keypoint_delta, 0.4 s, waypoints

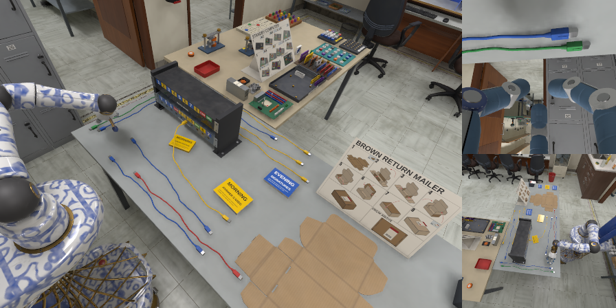R -540 835 898, -42 73 54, -91 -34 -26, 23, tips 0 -19 147, 17 10 146, -17 10 147. Base. Camera 944, 6 77 64, 100 -8 0

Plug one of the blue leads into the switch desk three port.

R630521437500507492500507491t500500500i501500500m500499500 B500500500
